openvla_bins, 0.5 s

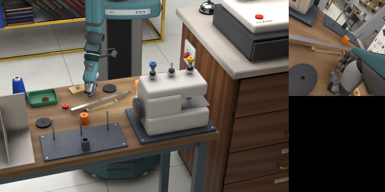R -218 -10 1947, -2 83 56, -21 54 -81, 14, tips 17 27 107, 18 68 108, 7 44 74. Camera 1090, 2 -83 -56

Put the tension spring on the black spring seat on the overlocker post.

128 129 128 128 128 128 18 128 132 127 128 124 128 128 128 128
